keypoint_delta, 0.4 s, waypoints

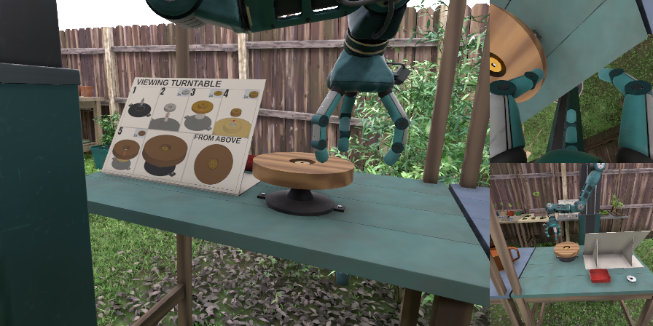R 174 91 519, 0 100 2, -7 2 -100, 98, tips 0 -57 153, 50 29 153, -50 29 153. Base. Camera 239, 1 22 98, 100 -3 0

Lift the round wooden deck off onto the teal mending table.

R465504473570492494447505527t500500500i501500500m499500500
